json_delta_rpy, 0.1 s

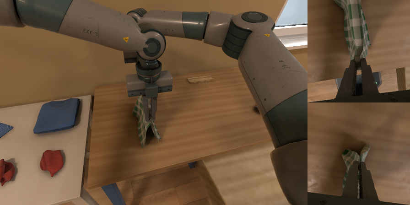R 690 -106 1010, 0 0 -100, -3 -100 0, 4. L 478 -96 1010, 0 0 -100, -3 -100 0, 11. Base. Head -14 41. Camera 138 -22 1385, 72 -19 -66, -25 -97 0

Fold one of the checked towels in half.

{"right": {"position": {"x": 3.7, "y": -0.7, "z": 7.0}, "rotation": {"roll": -0.4, "pitch": 0.1, "yaw": -2.0}, "grip": 0.04}, "left": {"position": {"x": 4.6, "y": 5.3, "z": 6.3}, "rotation": {"roll": 0.0, "pitch": 0.0, "yaw": -1.5}, "grip": 0.02}}
